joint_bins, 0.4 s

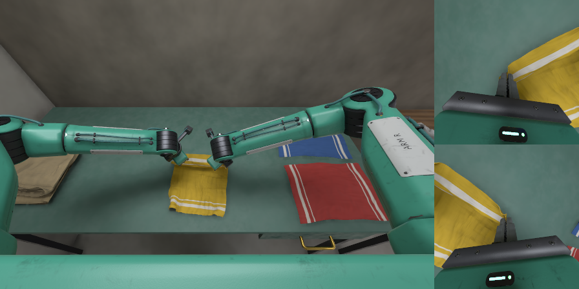R joints 85 18 -115 105 51 -69 61, 555 -19 887, 41 0 -91, 59 -76 27, 3. L joints 79 40 -108 110 47 -64 35, 580 162 885, 41 -1 -91, -70 -64 -31, 2. Torso joints 717. Base. Head 0 50. Camera 130 0 1504, 64 0 -77, 0 -100 0

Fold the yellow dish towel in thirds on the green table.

121 123 116 149 87 109 166 2 114 136 122 152 77 118 160 5 128 128 128 128 128 128
